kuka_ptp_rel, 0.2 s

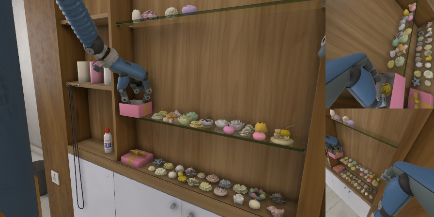R joints 141 58 43 113 104 42 -143, 648 -272 531, -7 25 -97, 97 26 0, 154, tips 26 -17 196, 37 167 198, 7 168 200, -22 168 194. L joints 120 17 -9 75 -93 27 36, 892 464 319, 34 20 -92, -74 66 -13, 32, tips 26 -34 198, 27 -114 200, 10 -70 119, -18 -65 106. Torso joints 421. Camera 116 -226 509, 80 56 -22, 57 -82 0

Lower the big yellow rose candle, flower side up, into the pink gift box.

R: PTP_REL {A1 -0.05, A2 -0.04, A3 0.01, A4 -0.06, A5 0.03, A6 -0.01, A7 -0.03}
L: PTP_REL {A1 1.15, A2 -0.70, A3 -1.06, A4 0.31, A5 -0.94, A6 0.66, A7 1.82}
L: GRIP(30.2)
